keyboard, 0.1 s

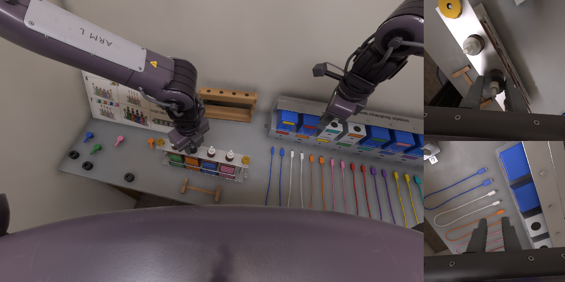R 327 452 312, 0 100 0, 54 0 84, 22. L -63 535 271, 0 100 0, 73 0 68, 31. Base. Camera 679, 0 88 48, 100 0 0

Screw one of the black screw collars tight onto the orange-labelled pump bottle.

L> z19
